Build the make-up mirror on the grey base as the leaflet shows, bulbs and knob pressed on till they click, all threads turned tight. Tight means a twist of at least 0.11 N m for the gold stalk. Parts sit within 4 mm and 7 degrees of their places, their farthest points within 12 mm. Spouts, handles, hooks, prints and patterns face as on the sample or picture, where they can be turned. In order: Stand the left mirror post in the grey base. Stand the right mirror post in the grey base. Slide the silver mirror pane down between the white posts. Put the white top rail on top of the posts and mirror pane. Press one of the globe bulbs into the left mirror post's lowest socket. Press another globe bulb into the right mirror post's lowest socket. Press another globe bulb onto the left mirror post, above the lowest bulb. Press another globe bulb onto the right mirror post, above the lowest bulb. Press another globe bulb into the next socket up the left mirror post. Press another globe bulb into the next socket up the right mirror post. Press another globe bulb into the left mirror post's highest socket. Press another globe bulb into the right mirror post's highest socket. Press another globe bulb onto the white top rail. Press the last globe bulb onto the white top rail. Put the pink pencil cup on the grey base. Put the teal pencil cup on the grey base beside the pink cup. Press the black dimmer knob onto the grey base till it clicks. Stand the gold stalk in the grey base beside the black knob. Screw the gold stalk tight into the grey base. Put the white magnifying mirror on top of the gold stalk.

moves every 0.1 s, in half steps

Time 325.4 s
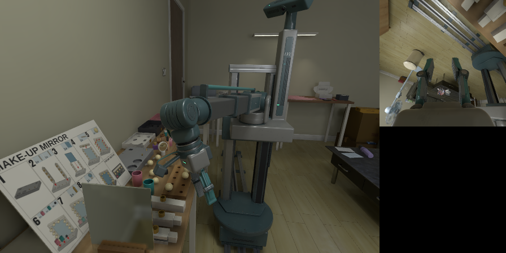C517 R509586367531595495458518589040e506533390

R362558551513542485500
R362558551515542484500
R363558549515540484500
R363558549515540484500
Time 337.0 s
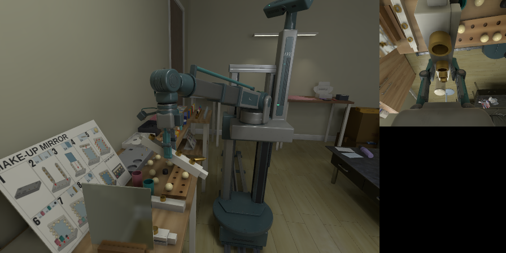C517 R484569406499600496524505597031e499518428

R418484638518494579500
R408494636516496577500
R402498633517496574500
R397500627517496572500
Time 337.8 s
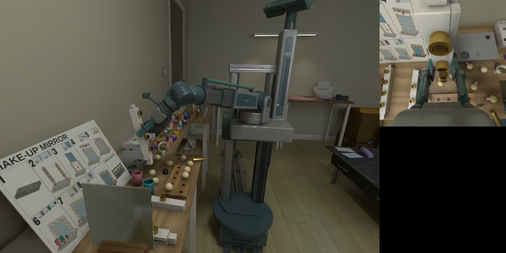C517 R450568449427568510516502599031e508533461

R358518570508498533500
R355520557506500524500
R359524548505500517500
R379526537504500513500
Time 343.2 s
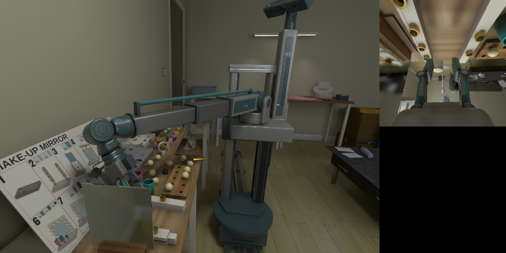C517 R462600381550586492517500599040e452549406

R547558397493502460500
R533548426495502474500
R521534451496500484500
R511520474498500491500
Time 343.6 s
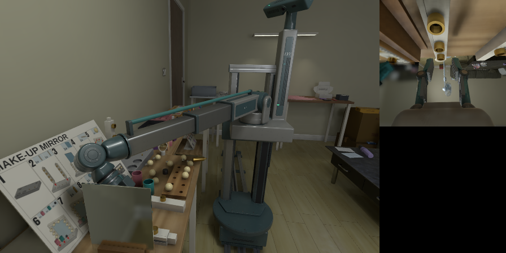C517 R468608369563577490517500599040e449562394

hold
hold
hold
hold
R503510500
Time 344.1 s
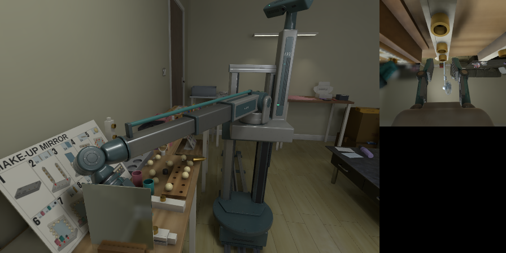C517 R468608368564576489517500599040e449564393

R507522499
R516538496
R521548497
R521546497
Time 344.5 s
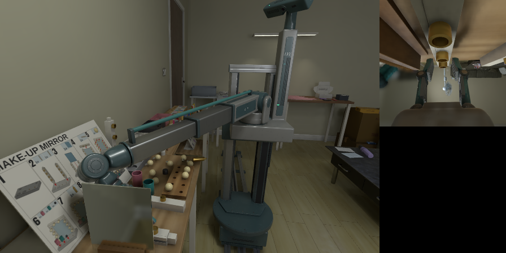C517 R471615368564576489517500599040e451568393

R517538498
R510522496
R504510499500500500460
hold
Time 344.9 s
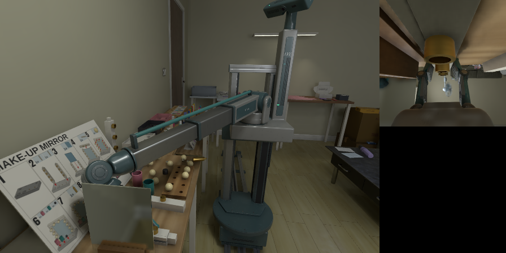C517 R473618368564576489517500599038e453573392

hold
hold
hold
hold
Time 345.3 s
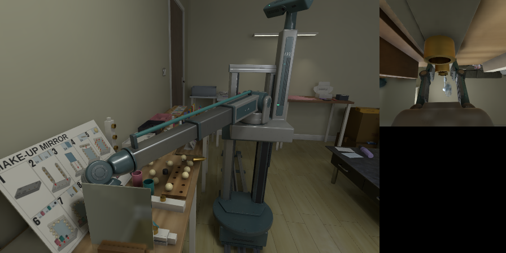C517 R473618368564576489517500599031e453573392

R500498500
R500488500
R501472501500502503500
R498456513500500506500
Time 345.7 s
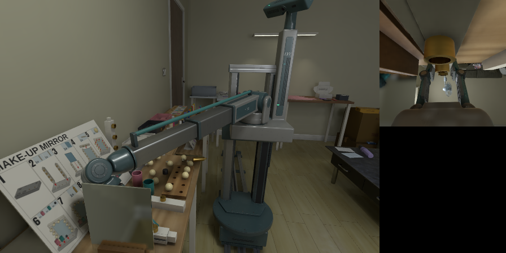C517 R473616368563577489518500598031e453571392

R496444531502500511500
R490442563503500519500
R485444593506500530500
R482442620505500538500
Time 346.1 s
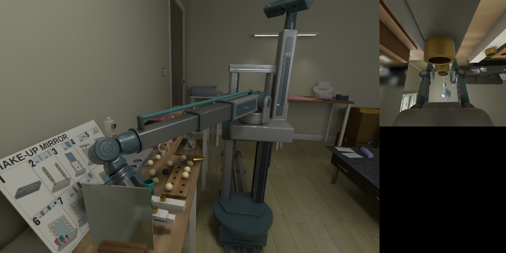C517 R471606379553584490518500598031e457560400

R478440636508500544500
R478438645508500547500
R477438646508498547500
R472440647508498547500
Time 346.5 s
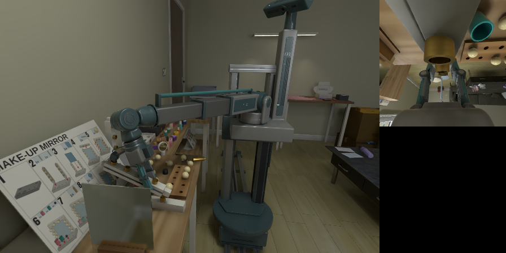C517 R467596403529596494517501599031e467545421

R468446649509498549500
R464454650509500549500
R458458650509500549500
R452466652509500549500
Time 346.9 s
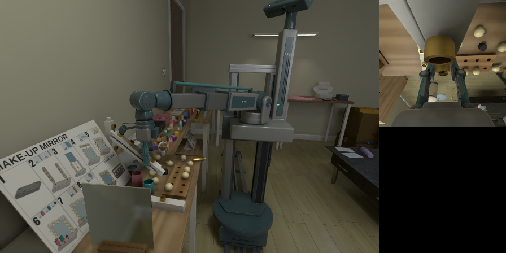C517 R461588429501600498517501599031e477535443

R447474652509498549500
R441482652509498549500
R435490649508500547500
R431496647508500547500
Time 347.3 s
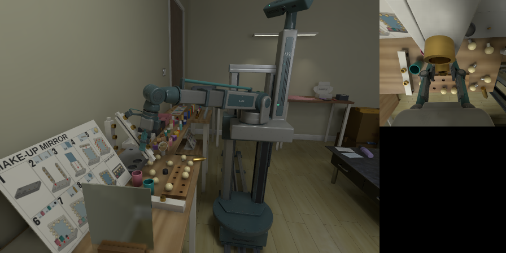C517 R451585454474596503516501599031e485533465

R428502647509500546500
R426508644509500546500
R424512642508500544500
R423516641508500544500
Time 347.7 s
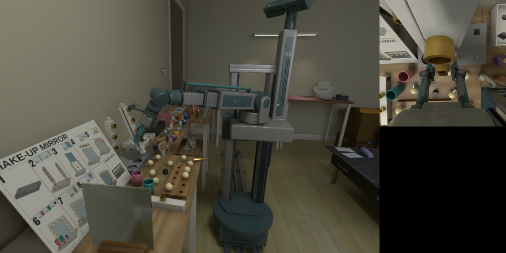C517 R438586479450586507515501599031e488539485

R422516640508500544500
R423514635508500541500
R428514628507500540500
R440518606506500533500
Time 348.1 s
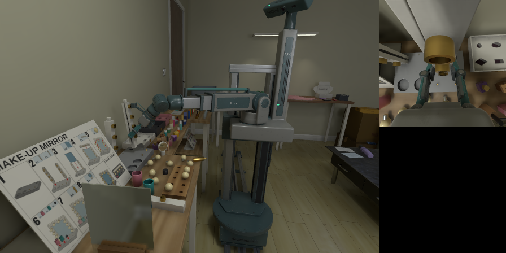C517 R425589502431571510515500599031e488548504

R455522582505500526500
R472528550504500516500
R485530525502500509500
R493524510
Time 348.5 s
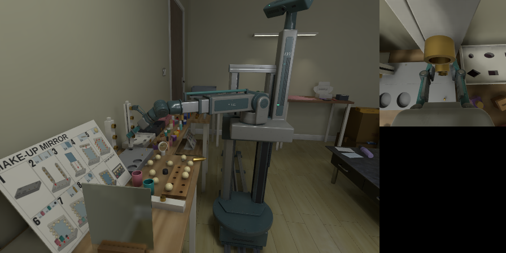C517 R421593511424564512515500599031e487555513

hold
hold
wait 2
R501504499
R501508499
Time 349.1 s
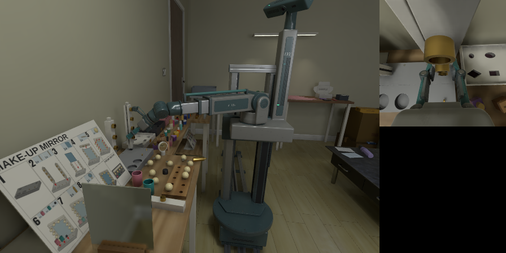C517 R420594511424564512515500599031e487557513

R501514499
R503518500
R503520500
R500520500
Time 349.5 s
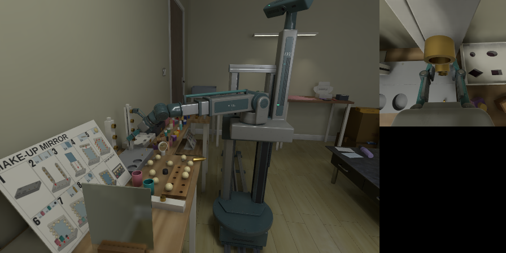C517 R421597511424564512515500599031e487559513

R500520500
R500526500
R500532500
R500538500
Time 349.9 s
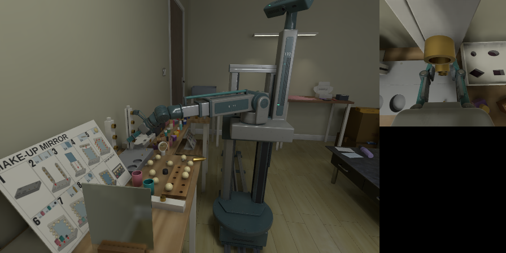C517 R421599511423563512515500599031e488562513

R499540499
R497536500
R497528500
hold
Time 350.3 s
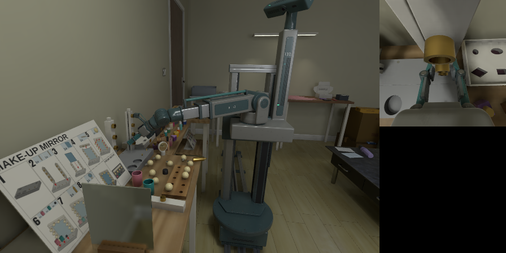C517 R421603511423563512515500599031e488565512

hold
R500510500
R500504500497502494500
R500502500
R500502500497500494510
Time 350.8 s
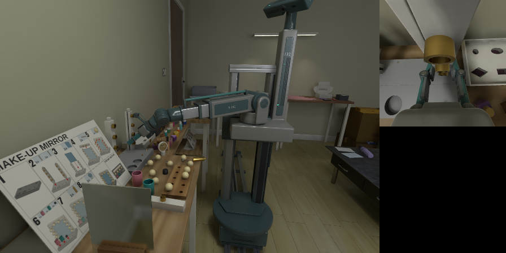C517 R421603511424563512515500599031e488564513

R501502499499500496509
hold
hold
hold
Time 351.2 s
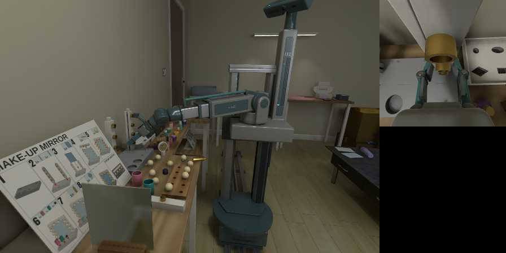C517 R421603511425565512515500599040e487564513

R510492499
R521482497
R539464492
R553448487
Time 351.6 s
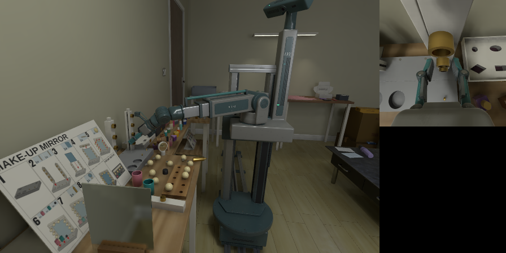C517 R424600510425565511515500599040e490562512

R563426477500500497500
R568408465499500496490
R571390454500500494500
R575382445500500494500
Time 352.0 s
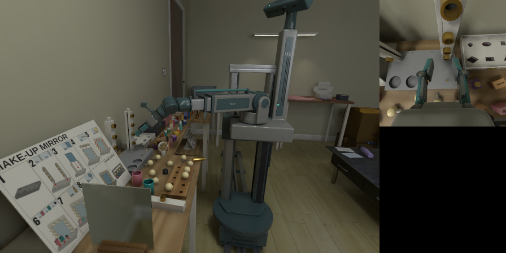C517 R435586505426566511515500599038e500549509

R575380434499500493500
R576384423498500491500
R571398403498500491500
R566414385499498490500
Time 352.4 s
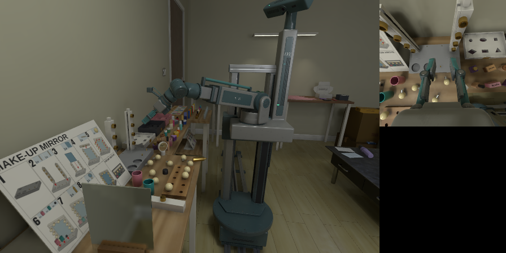C517 R448566492429570511515500599030e509531499

R558434368499498490500
R553450357499498487500
R548464348498500486500
R544474343498500486500
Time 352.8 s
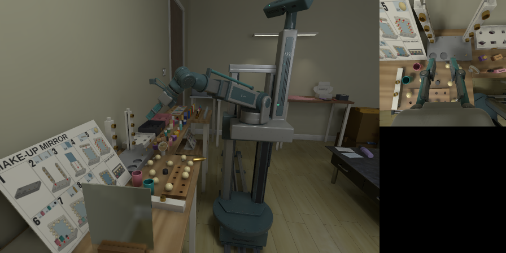C517 R458556469434575510514500599030e514520479

R539484342498500486500
R537490342499498487500
R532496340498498489500
R532498340496498487500
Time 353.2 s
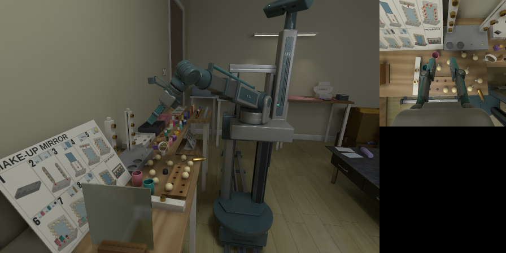C517 R465553442440579509514499599030e514515455

R531500339496500487500
R532502340498500486500
R531502339498498486500
R530502340498498486500
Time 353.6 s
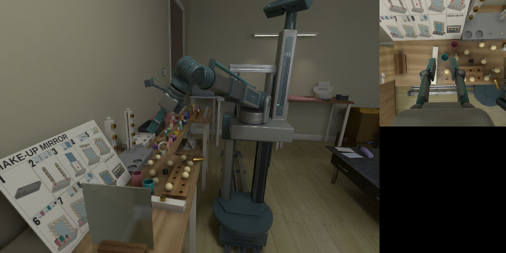C517 R470554415446584508514500599030e514513430

R524502340498498486500
R518506339498498486500
R510508339498498486500
R501512339496498484500
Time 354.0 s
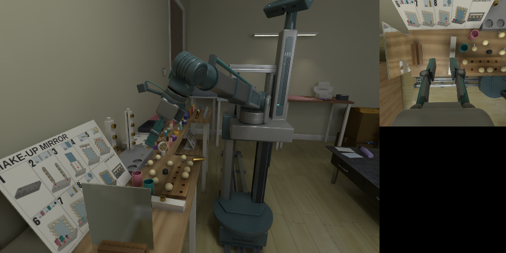C517 R474554387453588507513499599030e512510404

R484516341496500484500
R470520346496500484500
R451524366498498486500
R442526393496498487500
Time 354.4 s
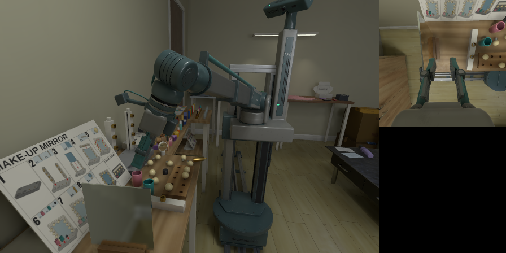C517 R470557361461592506513499599030e503510379

R445524428496498490500
R457516456
R475508479499500496500
hold
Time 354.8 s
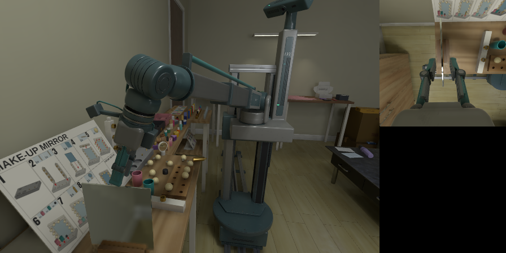C517 R462561351466594504512500599030e493512370

hold
hold
hold
hold
R496510501
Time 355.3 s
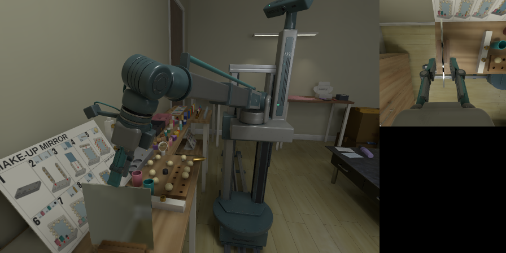C517 R461561351466594504512500599030e492512370

R490522501
R483540502501500501500
R480552502
R483550502
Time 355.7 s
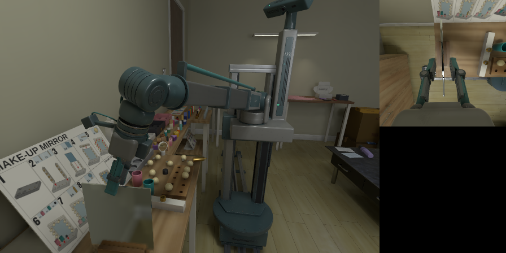C517 R459568351466594505512500599030e491517370

R486540502
R491524502
R496512501500498500470
hold
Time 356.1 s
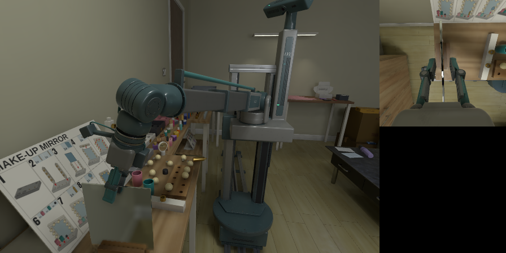C517 R457572352466594505512500599029e489522370

hold
hold
hold
hold
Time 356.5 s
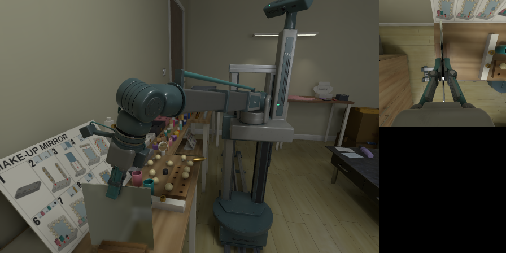C517 R457572352466594504512500599004e489522370

hold
hold
R500498500
R500486500
R500468500
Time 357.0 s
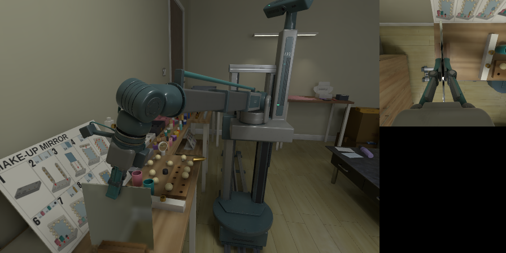C517 R457571351466594504512500599003e489522370

R500442500
R500424500
R500412508500498500500
R498408518500494500500
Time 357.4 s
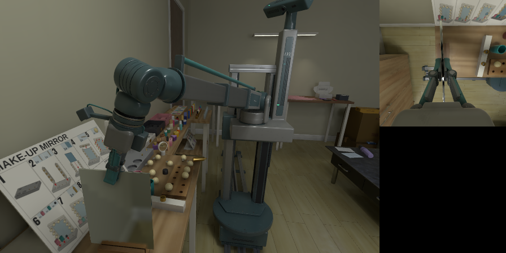C517 R457560352466594504511500599003e489511370

R494412541501486501500
R492418565504478502500
R484426598506466503500
R480432624507456505500
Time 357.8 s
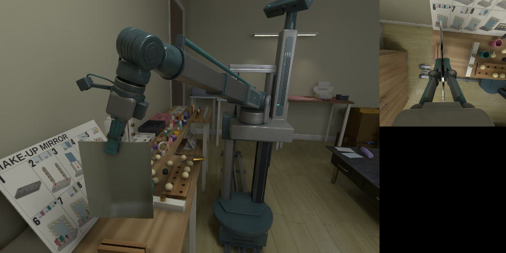C517 R456546361465594502500498600003e488499381

R477438643508450506500
R476440649510448507500
R476442652511448509500
R476440652511448509500
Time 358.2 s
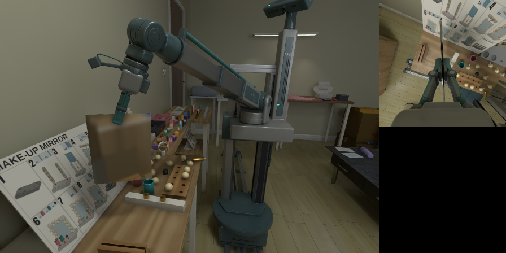C517 R451535386462592495470493595003e488491408

R478440650512448510500
R478440650512448510500
R478440650514448512500
R476442652514448512500
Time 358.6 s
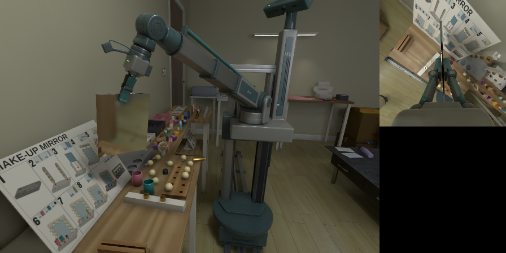C517 R448525412459590489443484581003e487484435

R476444652514448515500
R476446652514448515500
R476448652515450516500
R476450655515450516500
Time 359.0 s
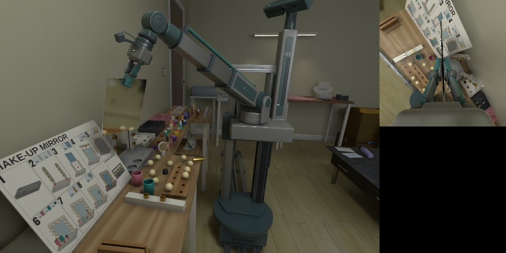C517 R444516438456588482423473558003e486478462

R475456656516450518500
R476462657516452518500
R476476652513454518500
R480490643513460518500
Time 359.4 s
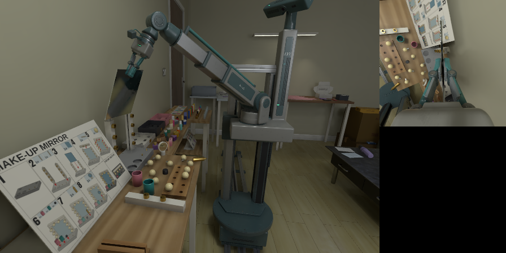C517 R439509465453585476413461532003e484474489

R482506620511466515500
R487514593511476512500
R490524558507484507500
R494530529
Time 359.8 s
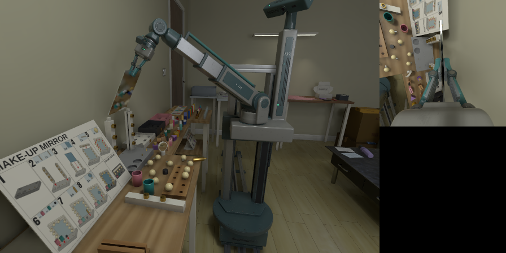C517 R437511482451583473413453514003e484477506

R498524510
hold
hold
hold
R503504500500502503500
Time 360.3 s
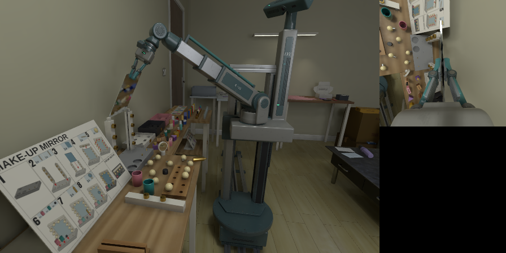C517 R436514483451583473413453513003e484480507

R506508500
R508510500
R510508499500500503500
R510508499
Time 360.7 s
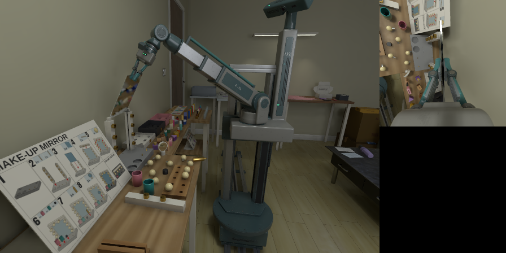C517 R437516483450582473413452514003e486482507

R510508499
R506508500500500497500
R499504501500500494500
R483496502498500486500
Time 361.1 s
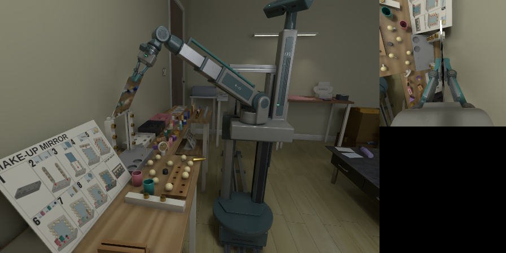C517 R438517483451583473413453514003e486483507

R467490506497500479500
R454486506496500471500
R450484508494500470500
R456486505495500474500
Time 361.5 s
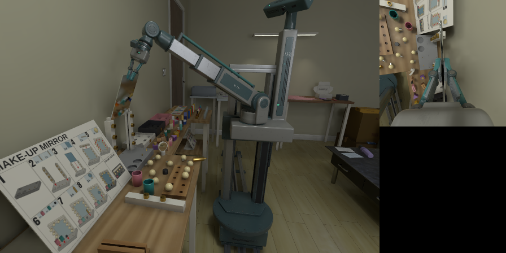C517 R432515484463588471407466515003e473477508

R467490506497500481500
R481494503
hold
hold
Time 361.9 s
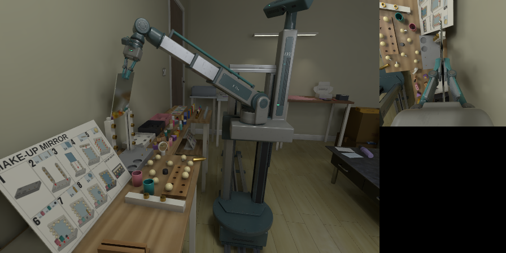C517 R428514485471591469405474515003e465475509

hold
R490498501500500494500
R479498503498500489500
R459500505495500477500
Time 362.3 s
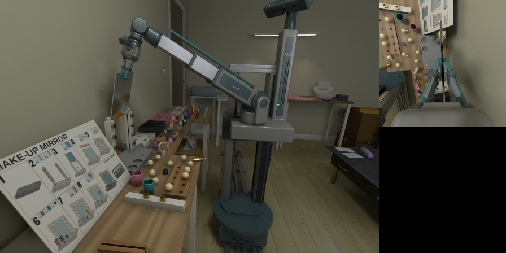C517 R426514485474592469404478515003e462474509

R444500507494500470500
R442502507496500469500
R450506508497500473500
R469522504498500483500
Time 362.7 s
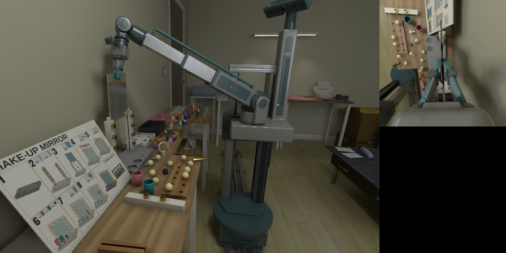C517 R417515486491594466401496516003e445472511

R484544504
R496576501
R499600501500500500500
R499622501
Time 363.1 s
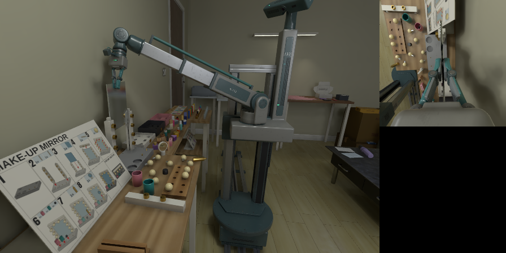C517 R415528487493594466401498516003e441482512

R499632501
R499636501
R500634500
R500620500
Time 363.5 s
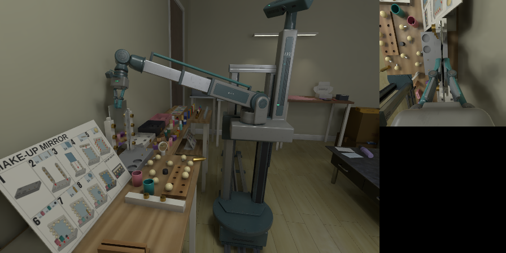C517 R415551487493594466401498516003e442503512

R500600500
R500572500
R500548500
R500532500
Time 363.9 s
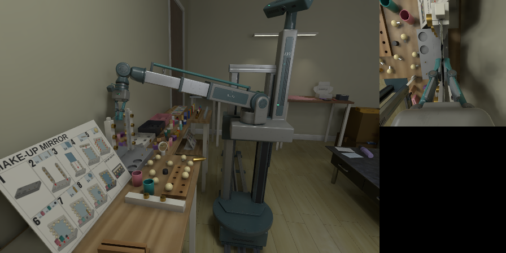C517 R415564487493594466401498516003e442516512

R500522500
hold
hold
R500504503
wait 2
